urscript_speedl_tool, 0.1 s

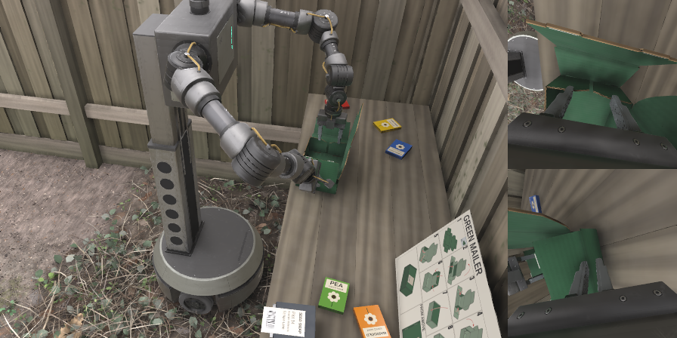R 237 1063 1184, 39 74 55, -23 65 -72, 15. L 316 1065 1450, 1 100 0, 95 -1 -31, 68. Base. Camera 1948, 0 65 76, 100 -1 0

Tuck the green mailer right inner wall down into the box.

speedl(in_tool([-0.008, -0.040, 0.035, 0.12, -0.01, 0.04]), a=5) # right
rq_move(220) # right
speedl(in_tool([0.000, 0.000, 0.000, 0.00, 0.00, 0.00]), a=5) # left
rq_move(96) # left
set_base([0.000, 0.000, 0.00])
